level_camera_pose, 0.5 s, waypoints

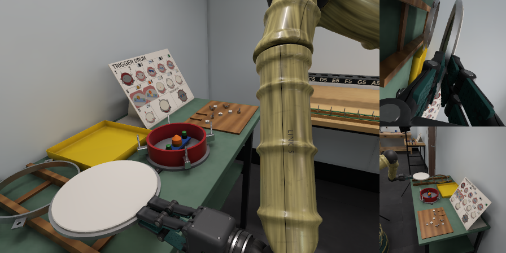R -84 320 304, -85 0 52, -1 -100 0, 8. Base. Camera 417, -3 44 90, 100 6 0
R479580326415500552499400500008 B500500500

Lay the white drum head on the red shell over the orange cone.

R494574367422500563500400499000
